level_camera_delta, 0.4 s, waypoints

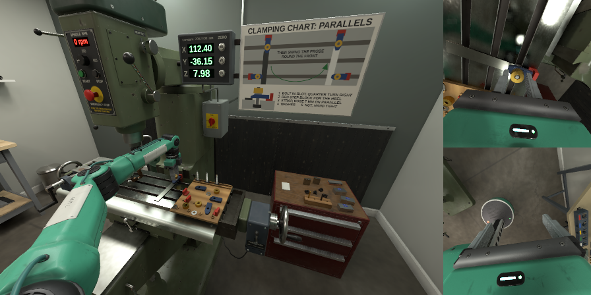R 538 173 -30, 0 100 0, 85 0 -53, 110. L -259 511 758, 0 100 0, 16 0 99, 37. Base. Head 32 24. Camera 553, 0 41 91, 100 0 0

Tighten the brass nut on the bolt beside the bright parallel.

R500500500500500500500 L500500500500396500500 B500500500
